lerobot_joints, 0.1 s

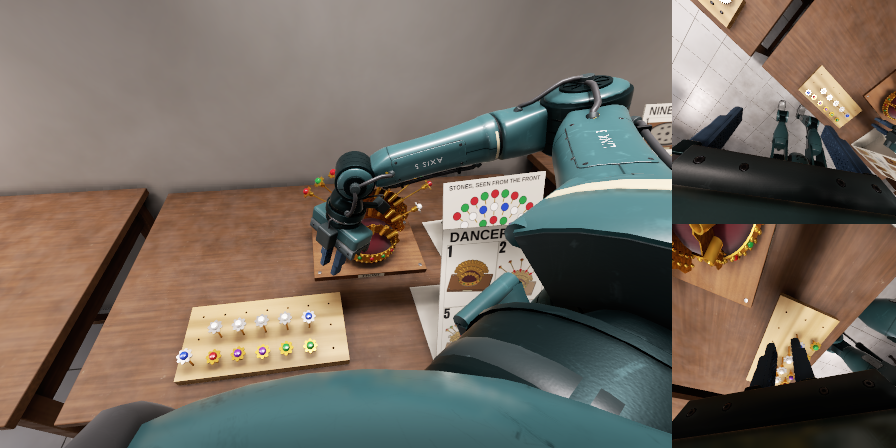R joints 89 65 -111 118 -94 60 -46, 380 -239 170, 3 21 -98, -99 -13 -5, 21. L joints 123 41 -98 92 -65 103 -128, 450 201 484, 0 0 -100, 0 -100 0, 110. Torso joints 458. Base. Head -36 46. Camera 95 -47 638, 57 -41 -72, -58 -81 0
{"right_j1.pos": 88.9, "right_j2.pos": 65.5, "right_j3.pos": -110.8, "right_j4.pos": 118.4, "right_j5.pos": -94.4, "right_j6.pos": 60.3, "right_j7.pos": -45.8, "right_grip.pos": 19, "left_j1.pos": 123.0, "left_j2.pos": 41.4, "left_j3.pos": -97.6, "left_j4.pos": 92.3, "left_j5.pos": -64.7, "left_j6.pos": 103.3, "left_j7.pos": -127.8, "left_grip.pos": 100, "t1.pos": 458.5, "forward.pos": 0.0, "left.pos": 0.0, "turn_left.pos": 0.0, "pan.pos": -35.7, "tilt.pos": 45.7}

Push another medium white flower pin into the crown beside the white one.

{"right_j1.pos": 87.9, "right_j2.pos": 53.2, "right_j3.pos": -111.9, "right_j4.pos": 117.0, "right_j5.pos": -99.4, "right_j6.pos": 62.9, "right_j7.pos": -36.7, "right_grip.pos": 19, "left_j1.pos": 123.1, "left_j2.pos": 41.4, "left_j3.pos": -97.5, "left_j4.pos": 92.1, "left_j5.pos": -64.5, "left_j6.pos": 103.5, "left_j7.pos": -127.9, "left_grip.pos": 100, "t1.pos": 456.9, "forward.pos": 0.0, "left.pos": 0.0, "turn_left.pos": 0.0, "pan.pos": -35.5, "tilt.pos": 45.6}
